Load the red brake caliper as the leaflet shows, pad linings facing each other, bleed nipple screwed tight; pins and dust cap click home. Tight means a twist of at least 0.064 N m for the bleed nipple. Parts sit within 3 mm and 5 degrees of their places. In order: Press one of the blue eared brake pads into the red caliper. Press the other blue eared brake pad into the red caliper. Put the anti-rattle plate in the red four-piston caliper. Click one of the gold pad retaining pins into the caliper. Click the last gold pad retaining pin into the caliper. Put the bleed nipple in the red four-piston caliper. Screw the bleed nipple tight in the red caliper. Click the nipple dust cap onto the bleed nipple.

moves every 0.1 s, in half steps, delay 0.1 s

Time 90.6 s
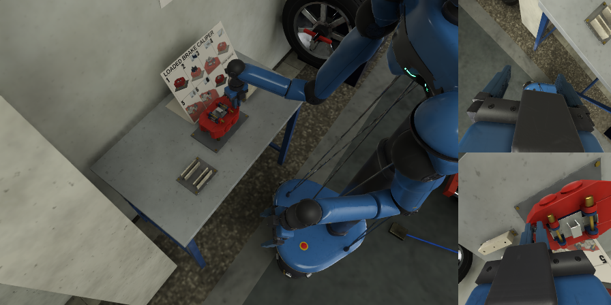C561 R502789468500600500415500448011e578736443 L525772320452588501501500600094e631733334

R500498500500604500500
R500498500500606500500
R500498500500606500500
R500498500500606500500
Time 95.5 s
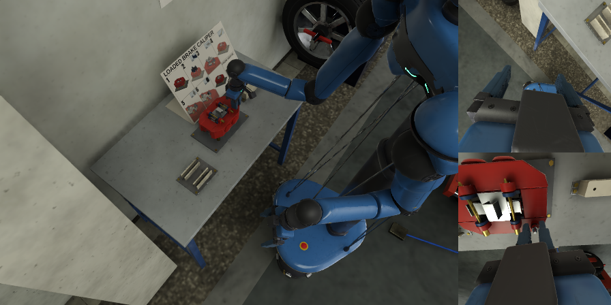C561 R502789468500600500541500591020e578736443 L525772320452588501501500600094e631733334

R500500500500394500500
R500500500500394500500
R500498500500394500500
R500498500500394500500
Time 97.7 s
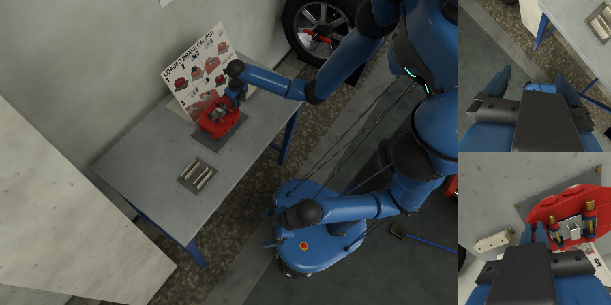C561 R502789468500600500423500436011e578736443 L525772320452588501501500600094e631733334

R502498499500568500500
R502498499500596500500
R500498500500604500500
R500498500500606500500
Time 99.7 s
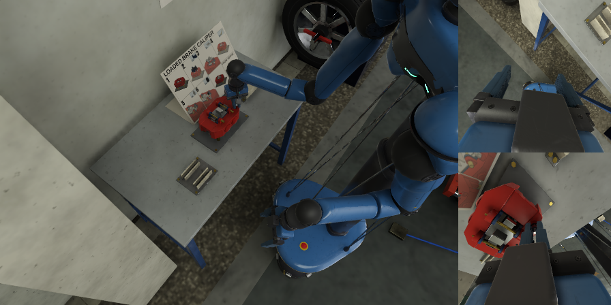C561 R502790468500600500598500518011e578736443 L525772320452588501501500600094e631733334

R501498502500606500500
R501498502500606500500
R501498502502606499500
R501498502502606499500
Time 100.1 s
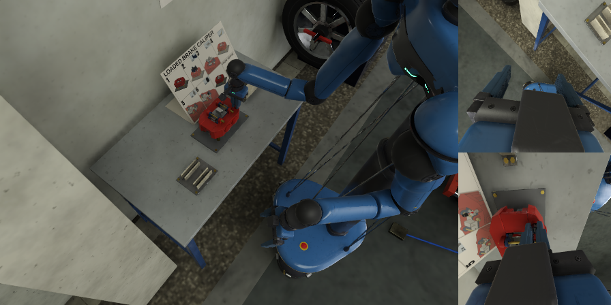C561 R502790468500600499581500441011e578736443 L525772320452588501501500600094e631733334

R501498502500606500500
R501498502500582500500
R502498499502540499500
hold
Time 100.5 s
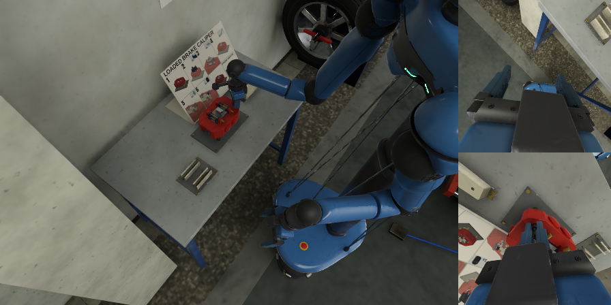C561 R502790468500600500521500402011e578736443 L525772320452588501501500600094e631733334

R502498499500500500500
hold
R503498501500500500510
R503498501500500500509
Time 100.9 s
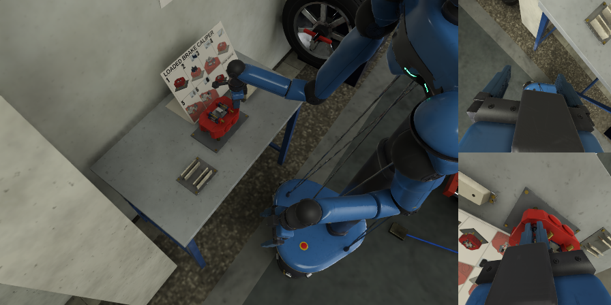C561 R502790468500600500516500401011e578736443 L525772320452588501501500600094e631733334

hold
hold
R500500500500476500500
R499500498500432500500
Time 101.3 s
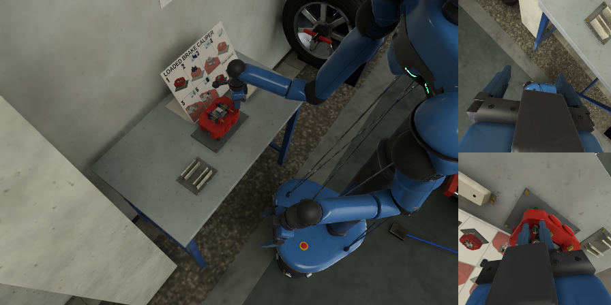C561 R502789468500600500519500402021e578736443 L525772320452588501501500600094e631733334

R499500498500404500500
R500500500500396500500
R500500500500394500500
R500500500500394500500
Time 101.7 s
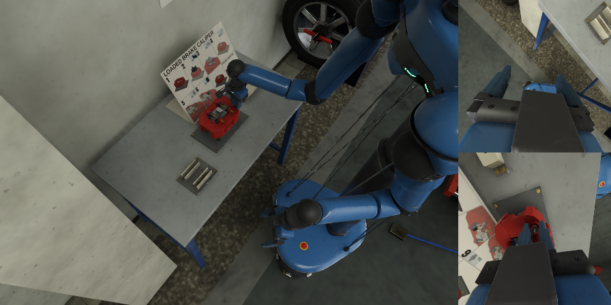C561 R502790468500600500578500438020e578736443 L525772320452588501501500600094e631733334

R500500500500394500500
R500498500500394500500
R500498500500394500500
R500500500500394500500
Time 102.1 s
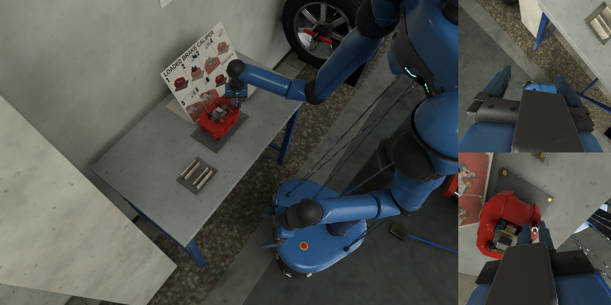C561 R502790468500600500599500513020e578736443 L525772320452588501501500600094e631733334

R500500500500394500500
R500500500500394500500
R500500500500394500500
R500500500500394500500
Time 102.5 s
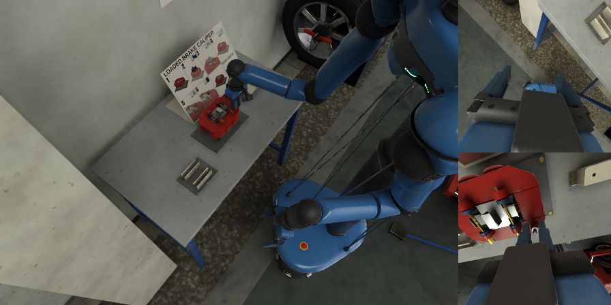C561 R502790468500600499559500581020e578736443 L525772320452588501501500600094e631733334

R500498500500394500500
R502498499502394499500
R500500500502394499500
R500500500500394500500
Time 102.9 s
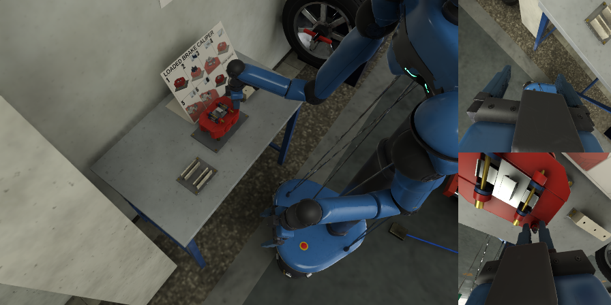C561 R502790468500600500483500598020e578736443 L525772320452588501501500600094e631733334

R500500500500394500500
R502500499500394500500
R500500500500394500500
R500498500500394500500
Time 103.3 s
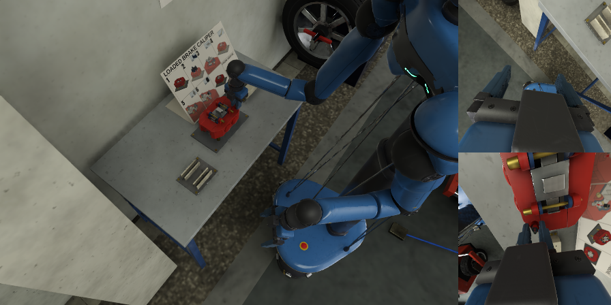C561 R502790468500600500417500555020e578736443 L525772320452588501501500600094e631733334

R500498500500394500500
R500500500500394500500
R500500500500394500500
R500500500500394500500
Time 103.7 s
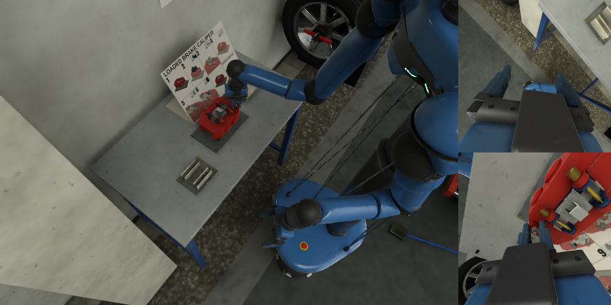C561 R502790468500600500402500479020e578736443 L525772320452588501501500600094e631733334

R500500500500418500500
R500500500500460500500
hold
hold
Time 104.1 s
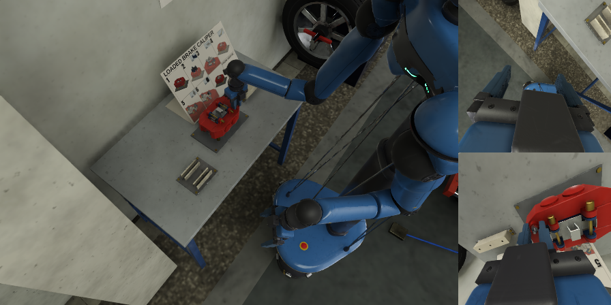C561 R502790468500600500423500436020e578736443 L525772320452588501501500600094e631733334

R502498499500502500480
hold
hold
hold
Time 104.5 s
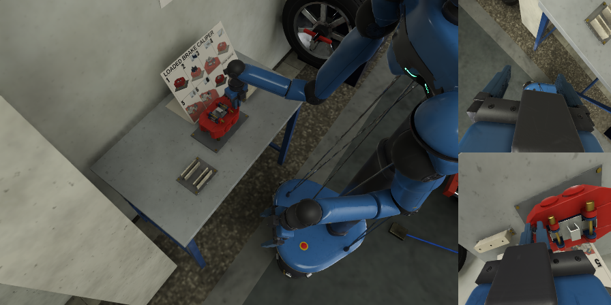C561 R502790468500600500423500436011e578736443 L525772320452588501501500600094e631733334

hold
hold
R500500500500524500500
R500500500500566500500
R501500502500596500500
